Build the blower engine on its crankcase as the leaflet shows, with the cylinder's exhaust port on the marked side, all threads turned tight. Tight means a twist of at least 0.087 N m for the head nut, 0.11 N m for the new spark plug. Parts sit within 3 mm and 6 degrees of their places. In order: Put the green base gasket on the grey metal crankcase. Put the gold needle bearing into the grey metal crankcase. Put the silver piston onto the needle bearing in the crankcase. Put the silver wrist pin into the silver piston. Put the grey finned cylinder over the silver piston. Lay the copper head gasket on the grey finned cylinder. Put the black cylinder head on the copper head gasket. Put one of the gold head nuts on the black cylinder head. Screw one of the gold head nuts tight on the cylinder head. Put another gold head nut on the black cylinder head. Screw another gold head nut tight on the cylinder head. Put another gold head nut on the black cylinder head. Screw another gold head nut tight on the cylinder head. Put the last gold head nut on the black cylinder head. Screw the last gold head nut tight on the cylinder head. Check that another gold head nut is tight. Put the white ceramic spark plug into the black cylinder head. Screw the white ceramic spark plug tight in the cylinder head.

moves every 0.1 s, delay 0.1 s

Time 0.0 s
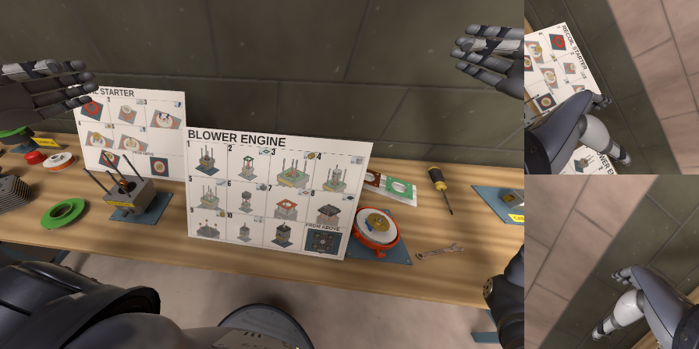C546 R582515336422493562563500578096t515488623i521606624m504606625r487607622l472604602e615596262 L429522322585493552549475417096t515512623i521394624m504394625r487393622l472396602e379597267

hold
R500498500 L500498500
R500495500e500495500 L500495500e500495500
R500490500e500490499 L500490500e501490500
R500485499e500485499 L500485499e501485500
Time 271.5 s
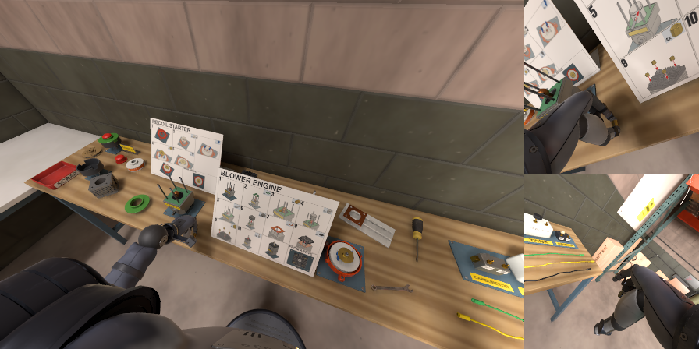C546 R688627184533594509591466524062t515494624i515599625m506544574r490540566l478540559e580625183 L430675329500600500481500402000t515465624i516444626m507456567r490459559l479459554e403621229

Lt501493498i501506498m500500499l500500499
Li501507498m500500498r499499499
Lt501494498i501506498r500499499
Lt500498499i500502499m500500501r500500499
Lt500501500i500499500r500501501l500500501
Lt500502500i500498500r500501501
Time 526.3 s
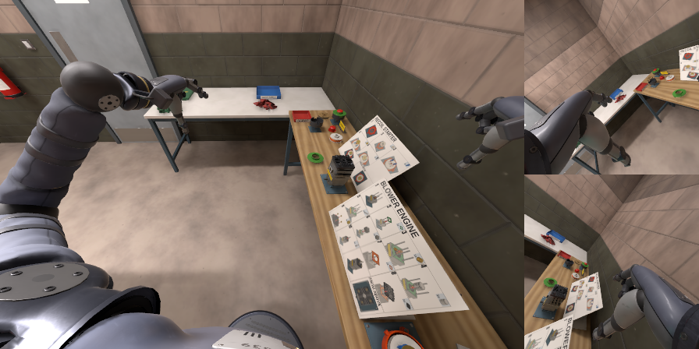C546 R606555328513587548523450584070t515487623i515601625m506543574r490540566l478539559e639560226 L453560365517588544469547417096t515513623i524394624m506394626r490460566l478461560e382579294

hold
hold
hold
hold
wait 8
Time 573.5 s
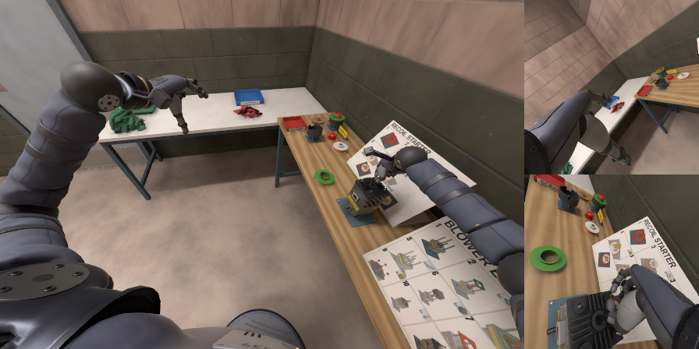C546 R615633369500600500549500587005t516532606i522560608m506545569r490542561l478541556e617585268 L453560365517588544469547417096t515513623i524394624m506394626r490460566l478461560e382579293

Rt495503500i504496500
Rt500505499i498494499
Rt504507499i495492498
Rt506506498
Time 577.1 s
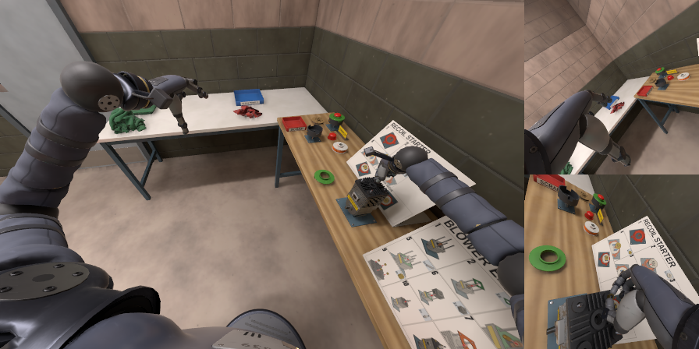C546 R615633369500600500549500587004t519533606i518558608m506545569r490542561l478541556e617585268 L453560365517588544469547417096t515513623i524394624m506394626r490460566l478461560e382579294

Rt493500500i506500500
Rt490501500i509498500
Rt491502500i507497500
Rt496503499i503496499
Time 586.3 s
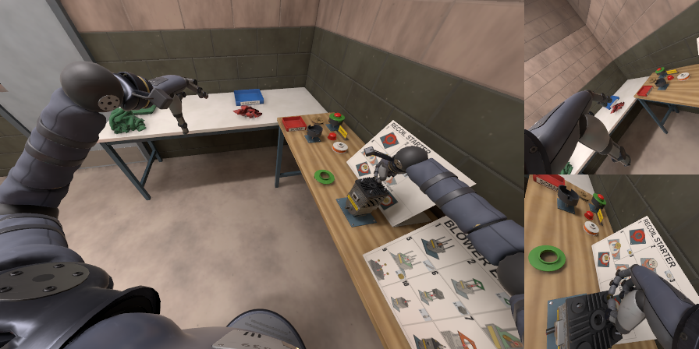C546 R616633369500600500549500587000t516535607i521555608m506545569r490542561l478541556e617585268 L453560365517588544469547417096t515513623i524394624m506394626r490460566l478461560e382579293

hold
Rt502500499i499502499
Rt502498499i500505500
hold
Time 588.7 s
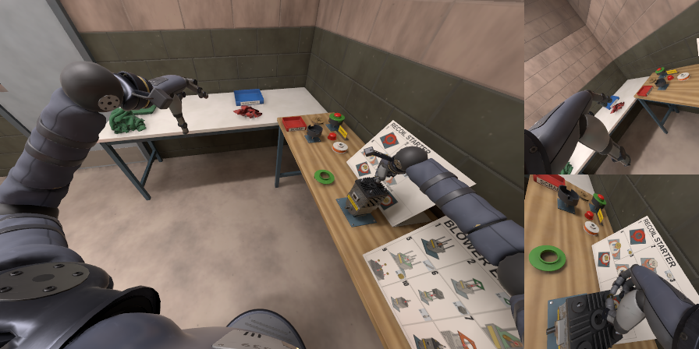C546 R615633369500600500549500587003t519533607i519557608m506545569r490542561l478541556e617585268 L453560365517588544469547417096t515513623i524394624m506394626r490460566l478461560e382579294

Rt495499500i504502500
Rt491501500i508499500
Rt490502500i508497500
Rt494503500i505496500
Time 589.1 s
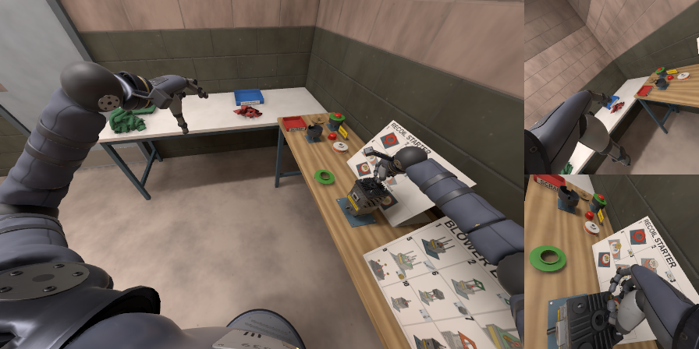C546 R615633369500600500549500587005t513532607i524559608m506545569r490542561l478541556e617585268 L453560365517588544469547417096t515513623i524394624m506394626r490460566l478461560e382579293

Rt500505499i500494499
Rt504507499i496492498
Rt505508498i495492497
Rt505505499
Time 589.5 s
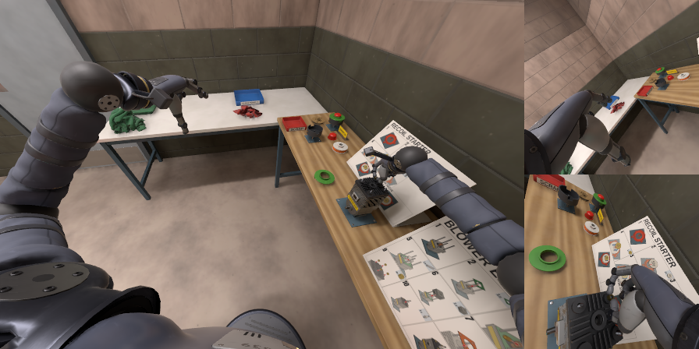C546 R616633369500600500549500587000t511536606i526553608m506545569r490542561l478541556e617585268 L453560365517588544469547417096t515513623i524394624m506394626r490460566l478461560e382579293

Ri497495497
R500501500t506505498i497495497
Rt506505497i496496496
Rt506505497
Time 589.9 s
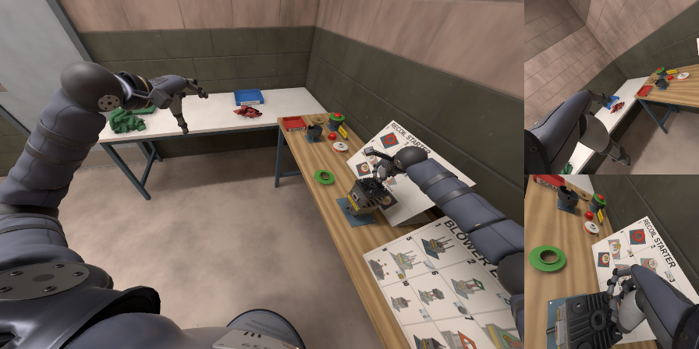C546 R616633370500600500549500587000t512536607i524554608m506545569r490542561l478541556e617585268 L453560365517588544469547417096t515513623i524394624m506394626r490460566l478461560e382579294

Rt506505496
Rt506506497i498495497
Rt505506497
hold
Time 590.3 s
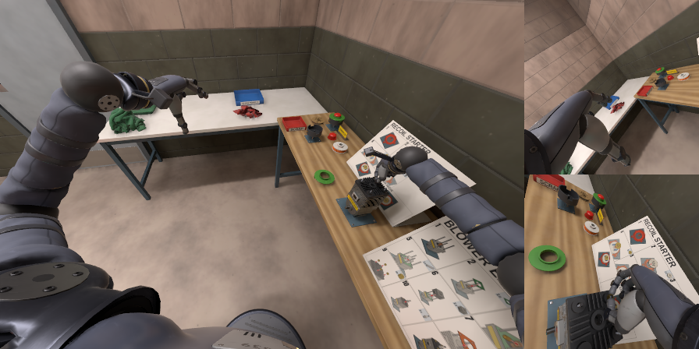C546 R616633369500600500549500587001t517534607i520555608m506545569r490542561l478541556e617585268 L453560365517588544469547417096t515513623i524394624m506394626r490460566l478461560e382579294

Rt502499499i499502500
Rt502498499i499505500
Rt500498499
Rt497499500i503503500
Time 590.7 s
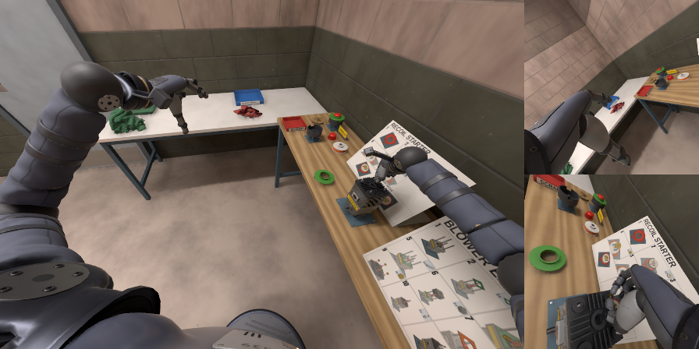C546 R615633369500600500549500587004t520533606i519558608m506545569r490542561l478541556e617585268 L453560365517588544469547417096t515513623i524394624m506394626r490460566l478461560e382579294

Rt493500500i507500500
Rt491502500i509497500
Rt492503500
Rt497504500i502495499
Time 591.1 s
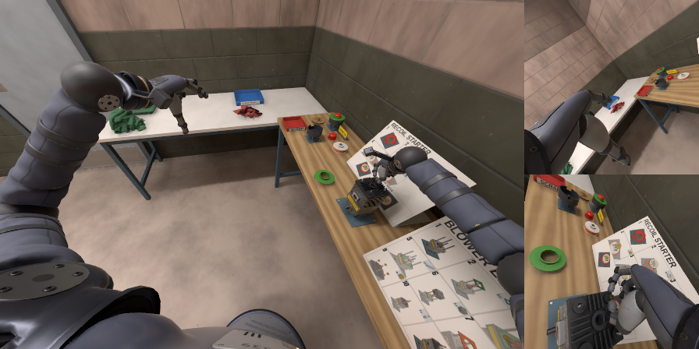C546 R615633369500600500549500587004t512533606i527558608m506545569r490542561l478541556e617585268 L453560365517588544469547417096t515513623i524394624m506394626r490460566l478461560e382579293

Rt502506499i497493498
Rt505508498i495492497
Rt505506499
Rt505505498
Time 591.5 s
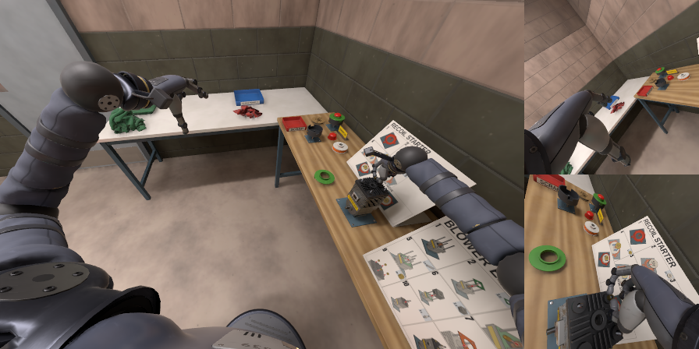C546 R616633369500600500549500587000t511536607i526553607m506545569r490542561l478541556e617585268 L453560365517588544469547417096t515513623i524394624m506394626r490460566l478461560e382579293

Rt506505498
Ri496496497
Rt506505497
Rt506505497i495496497
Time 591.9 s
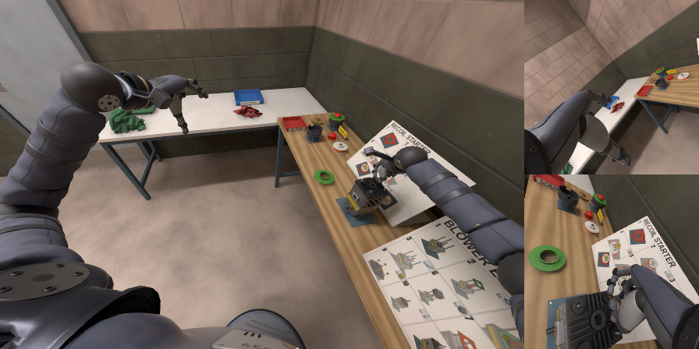C546 R616633369500600500549500587000t513536607i524554608m506545569r490542561l478541556e617585268 L453560365517588544469547417096t515513623i524394624m506394626r490460566l478461560e382579294

Rt506505497
hold
Rt505507496
Rt502500499i499501500
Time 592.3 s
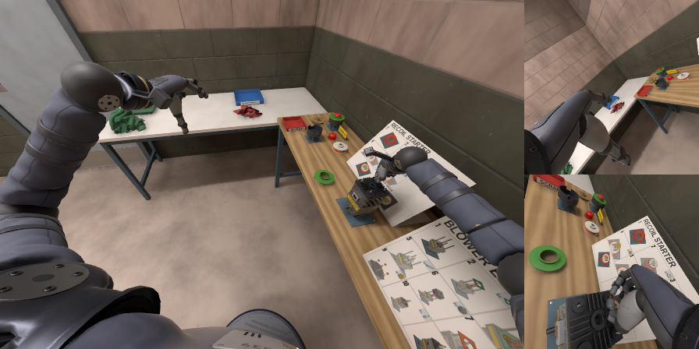C546 R616633369500600500549500587001t518534607i519555608m506545569r490542561l478541556e617585268 L453560365517588544469547417096t515513623i524394624m506394626r490460566l478461560e382579294

Rt502499499i499504500
Rt501498499i499505500
Rt499498499i502504500
Rt494500500i505501500
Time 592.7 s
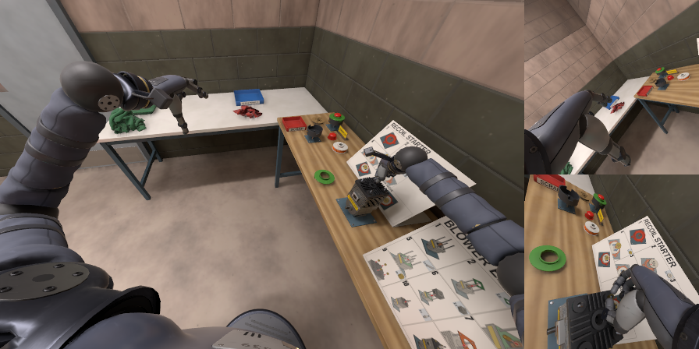C546 R615633369500600500549500587004t520533606i518559608m506545569r490542561l478541556e617585268 L453560365517588544469547417096t515513623i524394624m506394626r490460566l478461560e382579293

Rt491501500i509498500
Rt490502500i507497500
Rt495503499i504496499
Rt501505499i499494498
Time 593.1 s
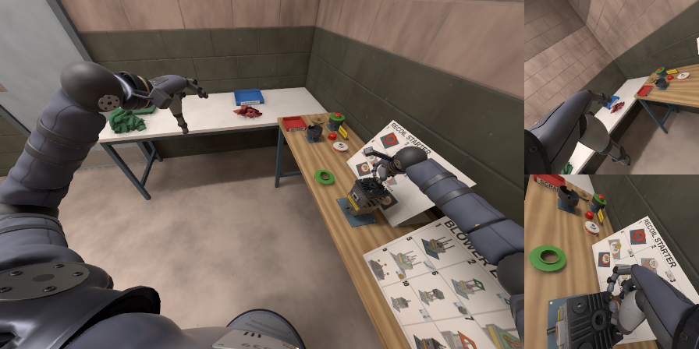C546 R615633369500600500549500587003t510533606i527558608m506545569r490542561l478541556e617585268 L453560365517588544469547417096t515513623i524394624m506394626r490460566l478461560e382579294

Rt505508499i496492498
Rt506506499i496493498
hold
Rt505505498i496496497
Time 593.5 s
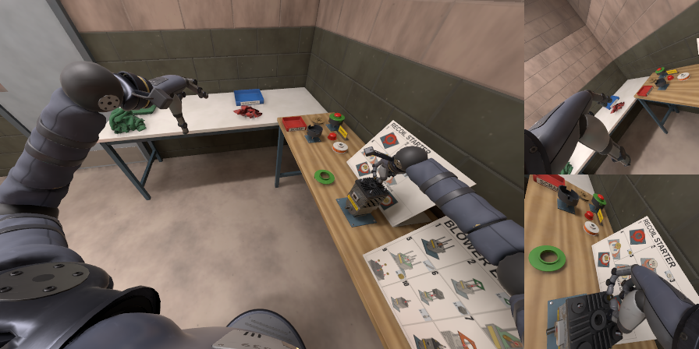C546 R616633369500600500549500587000t511536607i526553608m506545569r490542561l478541556e617585268 L453560365517588544469547417096t515513623i524394624m506394626r490460566l478461560e382579294

Rt505505497
Rt506505497i496496497
Rt506505497i497495497
Rt506506497i497495497
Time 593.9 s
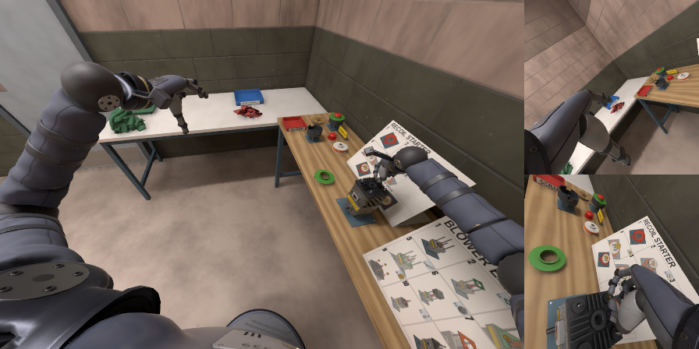C546 R616633369500600500549500587000t514535607i523555608m506545569r490542561l478541556e617585268 L453560365517588544469547417096t515513623i524394624m506394626r490460566l478461560e382579294

Rt505506497
Rt505506497
Rt502500499i498500499
Rt502499499i499503500
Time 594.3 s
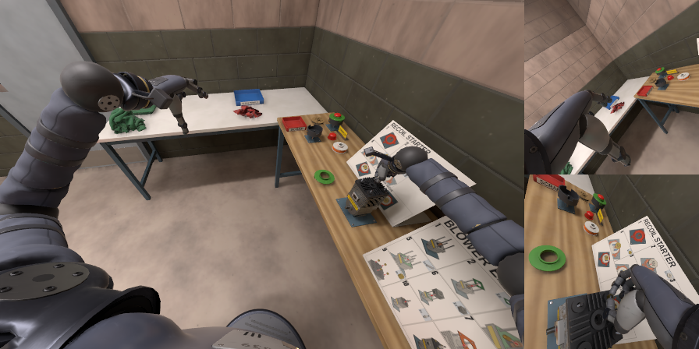C546 R616633369500600500549500587001t519534607i520555608m506545569r490542561l478541556e617585268 L453560365517588544469547417096t515513623i524394624m506394626r490460566l478461560e382579294

Rt502498499i499505500
Rt500498499i500504500
Rt496499500i504502500
Rt491501500i507499500
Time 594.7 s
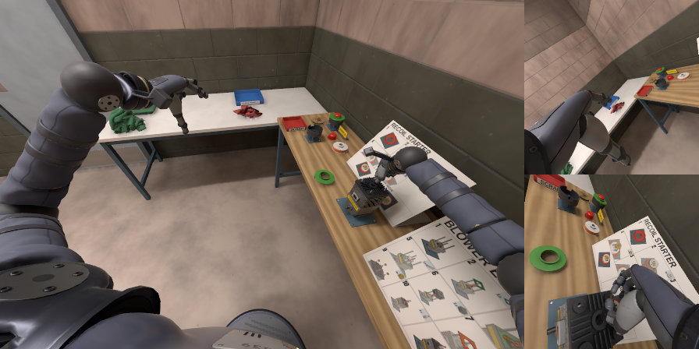C546 R615633369500600500549500587005t520532606i519559608m506545569r490542561l478541556e617585268 L453560365517588544469547417096t515513623i524394624m506394626r490460566l478461560e382579293

Rt490502500i509497500
Rt493503500i505496500
Rt499504500i501495499
Rt503507499i496493498
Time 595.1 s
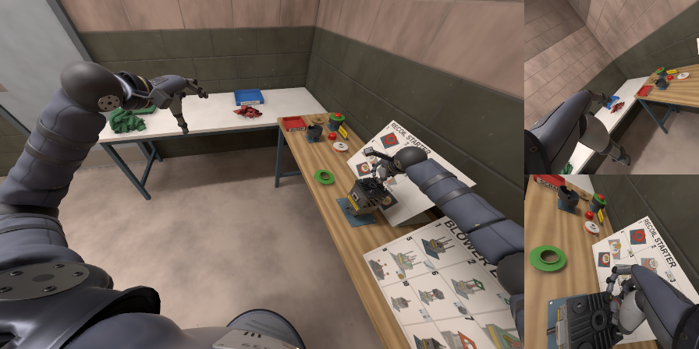C546 R615633369500600500549500587002t509534606i527556608m506545569r490542561l478541556e617585268 L453560365517588544469547417096t515513623i524394624m506394626r490460566l478461560e382579293

Rt505508498i495492497
Rt505505499i496495498
hold
R500501500t506505497
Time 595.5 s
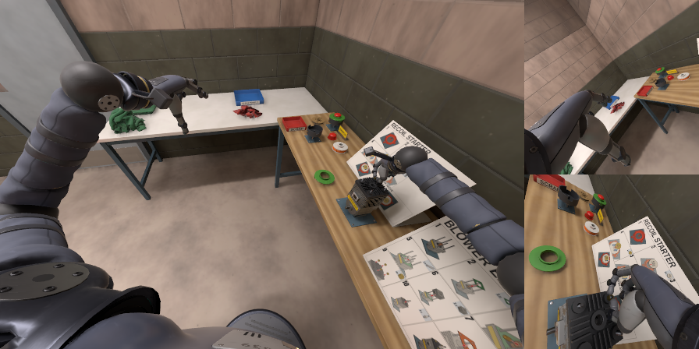C546 R616633370500600500549500587000t511536607i524554608m506545569r490542561l478541556e617585268 L453560365517588544469547417096t515513623i524394624m506394626r490460566l478461560e382579294

Rt506505497
Rt506505497i497495497
Rt506506497
Rt506506497i497495497
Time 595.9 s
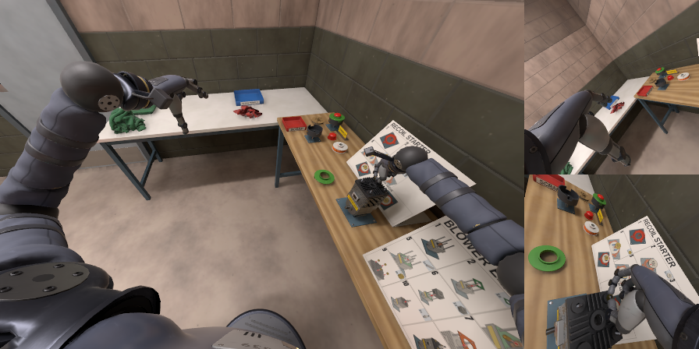C546 R616633370500600500549500587000t515535607i522554608m506545569r490542561l478541556e617585268 L453560365517588544469547417096t515513623i524394624m506394626r490460566l478461560e382579294

hold
Ri499495497
Rt502500499i499502499
Rt502498499i499505500
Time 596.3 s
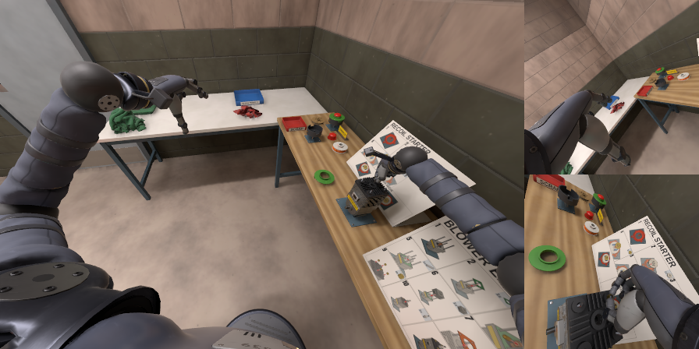C546 R616633369500600500549500587001t518534607i519555608m506545569r490542561l478541556e617585268 L453560365517588544469547417096t515513623i524394624m506394626r490460566l478461560e382579294

Ri499505500
Rt498499499i502503500
Rt493500500i506500500
Rt490501500i509498500
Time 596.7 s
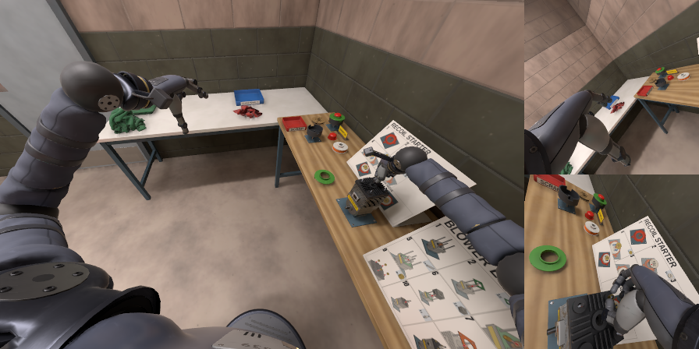C546 R615634369500600500549500587005t519532606i520560608m506545569r490542561l478541556e617585268 L453560365517588544469547417096t515513623i524394624m506394626r490460566l478461560e382579293

Rt491502500i507497500
Rt496503499i502496499
Rt502506499i498494498
Rt505508498i496492497
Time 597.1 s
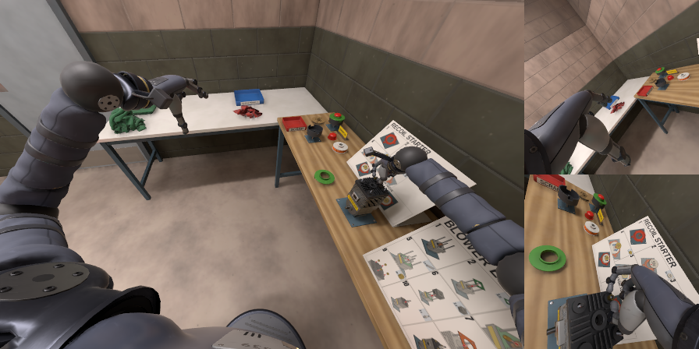C546 R615633369500600500549500587001t509534606i527556607m506545569r490542561l478541556e617585268 L453560365517588544469547417096t515513623i524394624m506394626r490460566l478461560e382579293

Rt506506499i496493498
hold
Ri496496498
Rt505505497
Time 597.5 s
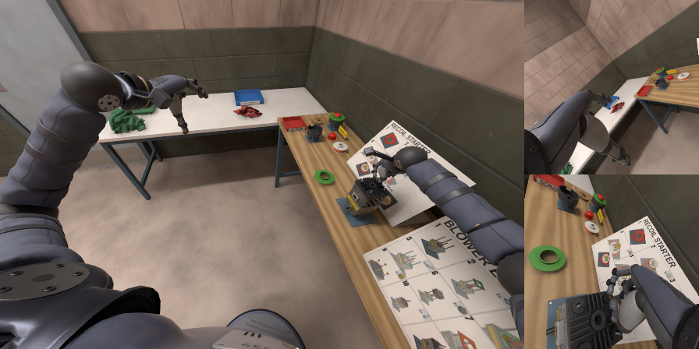C546 R616633370500600500549500587000t512536607i525553608m506545569r490542561l478541556e617585268 L453560365517588544469547417096t515513623i524394624m506394626r490460566l478461560e382579294

Rt506505497i496496497
Rt506505497
Rt506506497i497495497
Rt505506497
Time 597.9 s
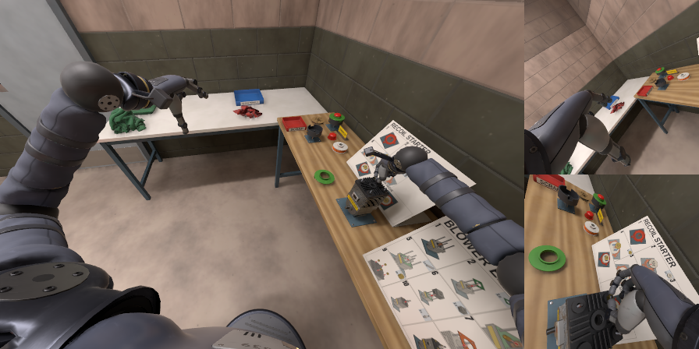C546 R616633369500600500549500587000t515535607i521555608m506545569r490542561l478541556e617585268 L453560365517588544469547417096t515513623i524394624m506394626r490460566l478461560e382579294

Rt505506497
Rt502500499i499501499
Rt502499499i499504500
Rt502498499i500505500
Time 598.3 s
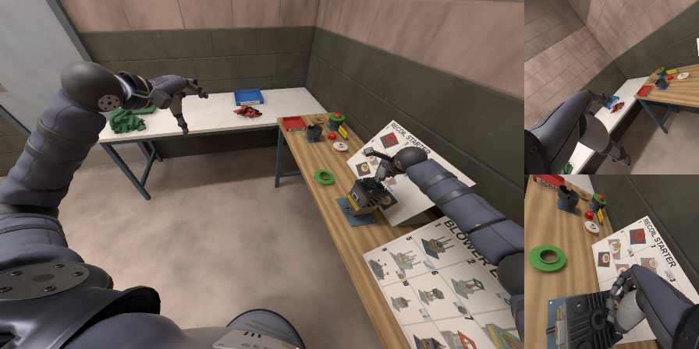C546 R616633369500600500549500587002t519534607i519555608m506545569r490542561l478541556e617585268 L453560365517588544469547417096t515513623i524394624m506394626r490460566l478461560e382579294

Rt500498499i501504500
Rt495499500i505502500
Rt491501500i508499500
Rt490502500i508497500
